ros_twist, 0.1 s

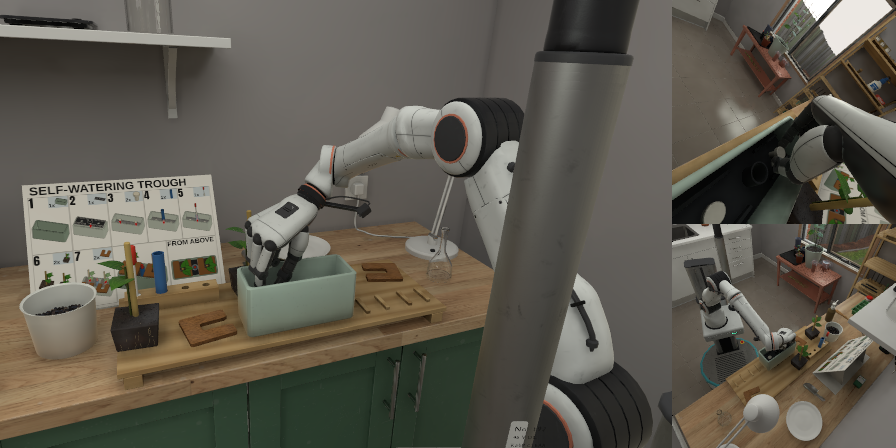R 498 396 120, -1 22 -98, -72 68 16, 9, tips 22 44 176, 22 85 178, 9 64 89, -14 61 80, -31 59 73. Base. Camera -339 318 579, 93 -6 -35, -5 -100 5

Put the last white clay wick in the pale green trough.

twist: {linear: {x: -0.004, y: -0.005, z: -0.021}, angular: {x: 0.00, y: 0.00, z: 0.00}}
gripper: {position: 0.000}
thumb: {thumb_x: 0.000, thumb_y: 0.000, thumb_z: 0.000}
index: {index_x: 0.000, index_y: 0.000, index_z: 0.000}
middle: {middle_x: 0.000, middle_y: 0.000, middle_z: 0.000}
ring: {ring_x: 0.000, ring_y: 0.000, ring_z: 0.000}
little: {little_x: 0.000, little_y: 0.000, little_z: 0.000}
cmd_vel: {linear: {x: 0.000, y: 0.000}, angular: {z: 0.00}}
